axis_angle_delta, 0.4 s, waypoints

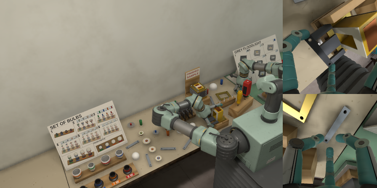R 574 -408 37, 0 0 -100, -17 -99 0, 30, tips 0 -23 147, 20 12 147, -20 11 147. L 451 -26 80, 1 -50 -87, 2 -87 50, 136, tips 0 112 126, 53 -24 147, -54 -24 147. Base. Camera -520 795 1344, 72 -28 -63, -44 -89 -12

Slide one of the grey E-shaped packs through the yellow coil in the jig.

right position: 0.0 0.0 0.0; gripper: 3.0; thumb: 0.0 0.1 0.0; index: 0.1 0.0 0.0; middle: 0.0 0.0 0.0
left position: 0.0 -1.2 0.0; rotation: 0.35 -0.52 0.78 0.1; gripper: 12.1; thumb: 0.0 0.0 0.0; index: -2.1 0.3 -0.1; middle: 2.1 0.4 0.0
base: 0.0 0.0 0.0
